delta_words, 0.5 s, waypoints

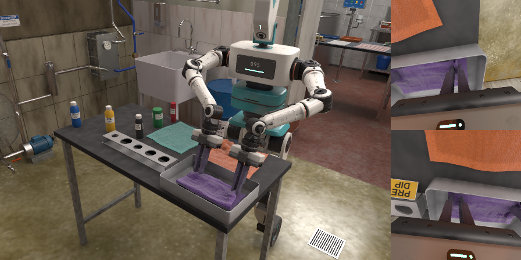R 38 758 1127, -22 94 -28, 78 -1 -63, 17. L 183 757 996, -23 93 -27, 77 1 -64, 9. Base. Camera 791, 1 45 89, 100 -3 0

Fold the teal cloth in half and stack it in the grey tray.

R left 2 up 1 away 1 tipaway 0 open 21 L right 2 near 1 tipaway 0 open 29 B500500500
